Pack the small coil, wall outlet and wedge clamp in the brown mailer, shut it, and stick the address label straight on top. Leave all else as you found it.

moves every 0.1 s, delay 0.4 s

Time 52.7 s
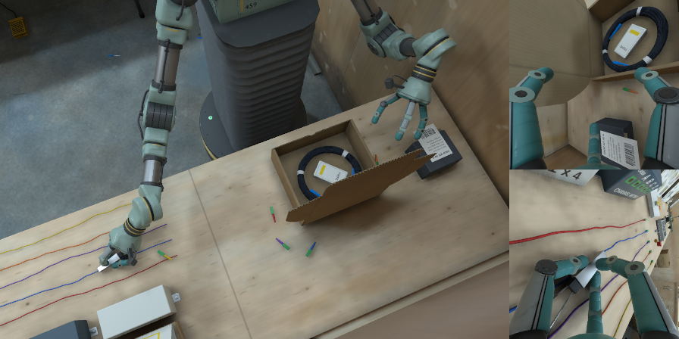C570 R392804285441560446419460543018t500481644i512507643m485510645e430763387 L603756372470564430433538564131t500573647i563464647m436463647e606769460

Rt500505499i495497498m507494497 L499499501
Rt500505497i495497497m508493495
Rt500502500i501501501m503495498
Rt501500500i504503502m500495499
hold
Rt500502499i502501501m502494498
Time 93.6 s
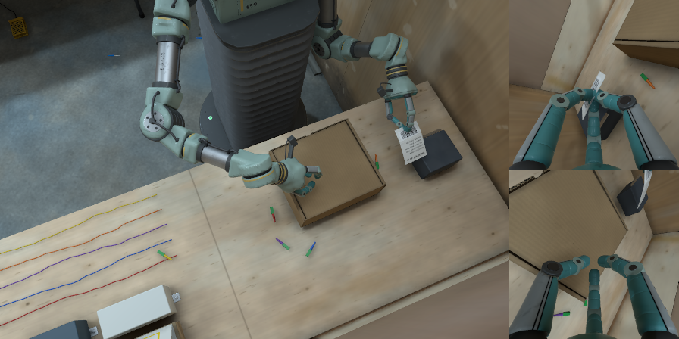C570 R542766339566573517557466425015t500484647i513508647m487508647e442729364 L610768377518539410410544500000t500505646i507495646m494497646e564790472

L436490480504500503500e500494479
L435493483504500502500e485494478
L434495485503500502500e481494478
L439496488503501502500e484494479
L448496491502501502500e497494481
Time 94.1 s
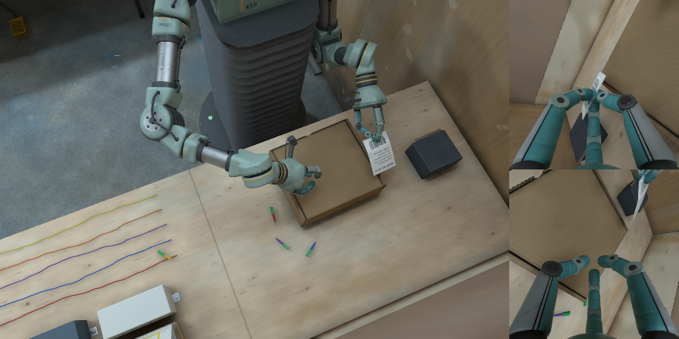C570 R542766339566573517557466425015t500484647i513508647m487508647e442729364 L586763368518544412409540502000t500505646i507495646m494497646e563789467

L465497495e502495486
L481498498e503497491
Le503498496
hold
hold
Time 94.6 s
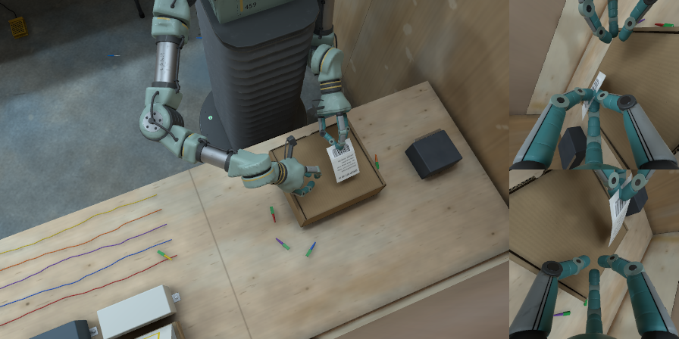C570 R542766339566573517557466425015t500484647i513508647m487508647e442729364 L560761362516548414407538504000t500505646i507495646m494497646e558786458

hold
hold
L501499501
hold
L502499501
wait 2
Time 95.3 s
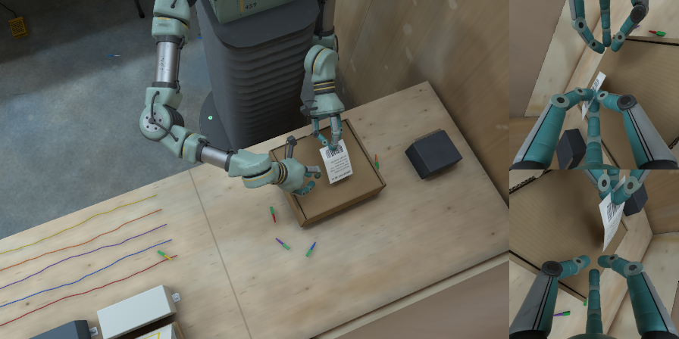C570 R542766339566573517557466425015t500484647i513508647m487508647e442729364 L557761361516549414407537504000t500505646i507495646m494497646e558786457

hold
L501510501
L501521501e518503513
L501530502502500501500e520504516
L501529503504500502500e516502512
L499526504509500504500e508499502
L498522505513500506500e504496492
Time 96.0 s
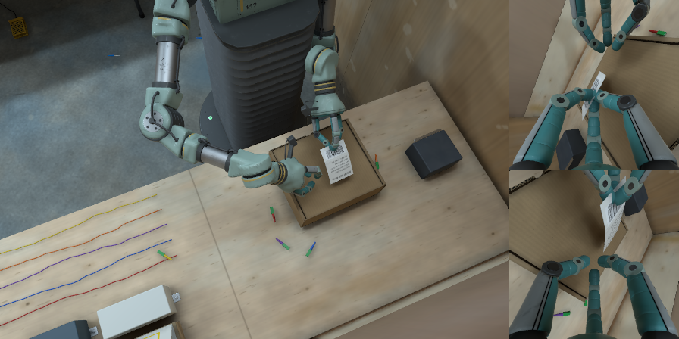C570 R542766339566573517557466425015t500484647i513508647m487508647e442729364 L557763361516549414407537504000t500505646i507495646m494497646e560786459

L498519506516500507500e497495486
L498518506516500508500e488496485
L498516506515500507500e484497486
L498513505513500506500
L499507504
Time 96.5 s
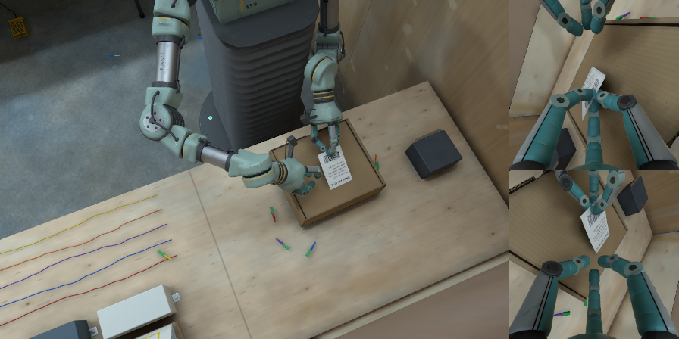C570 R542766339566573517557466425015t500484647i513508647m487508647e442729364 L557775362514557419406533507000t500505646i507495646m494497646e564787461

L499503503t500479487i476515481m523514481
Lt500480487i477515482m522513482
Lt500482489i478514484m521512484
Lt500479487i475515481m523514481
R502499502 Lt500476484i471517476m527516476
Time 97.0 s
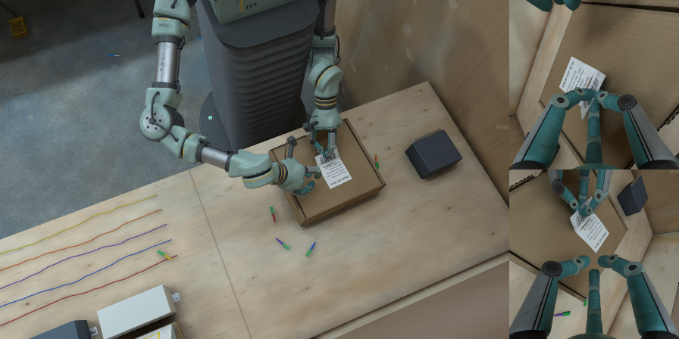C570 R542766339566573517557466425015t500484647i513508647m487508647e442729364 L556782364508573432403522513000t500505646i507495646m495496646e559786456

R512500507500497501500 Lt500475482i470518474m528517474
R525501514499494502500
R539503520498489504500
R546507524498486505500
R544513523498483506500
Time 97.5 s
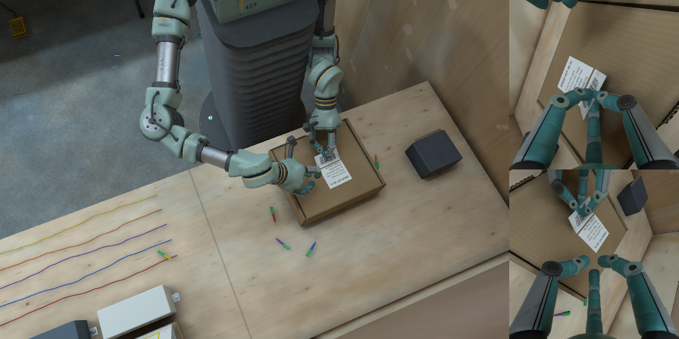C570 R542766339566573517557466425015t500484647i513508647m487508647e442729364 L556782364508573433403522513000t500505646i507495646m495496646e559786456

R537519520497483506500
R526524514497487504500
R516525509498493502500
R506523506
R501518504
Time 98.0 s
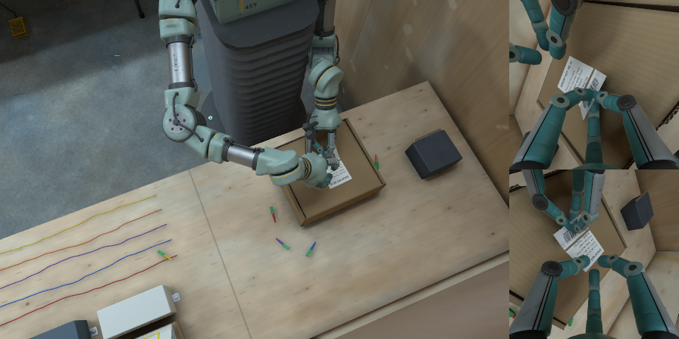C570 R556769346558577526570468436015t500484647i513508647m487508647e459728364 L556782364508573432403522513000t500504646i506495645m495496645e559786456

R499515504
R498513504
R499509503
R499504502
Rm499499500
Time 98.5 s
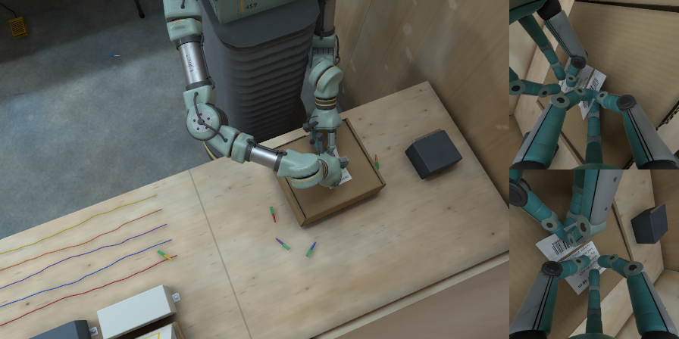C570 R564779350552580530578470445015t500484647i513508647m487508647e471732366 L556782364507573432403522513000t500504646i506495645m495496645e559786456

R500503501500500501500
Rt500497501
Rt500497502m498498501
hold
Rt500496502 Li471518475m528517475
